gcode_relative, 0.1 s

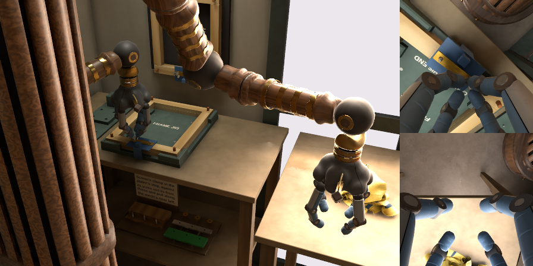R 266 -607 137, 0 0 -100, 63 77 0, 65, tips 0 -42 179, 42 0 179, 0 42 179, -42 0 179. L 443 124 85, 0 1 -100, -100 -5 0, 16, tips 0 17 179, 18 2 179, 0 -18 179, -15 2 177. Base. Camera -626 -723 895, 75 41 -52, 48 -88 -1

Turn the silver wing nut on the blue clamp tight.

T1 G91 G1 X0.0 Y0.0 Z0.0 A0.0 B0.0 C0.0 S64.9
T2 G91 G1 X-0.4 Y-0.1 Z0.1 A0.0 B-0.1 C-10.4 S16.0
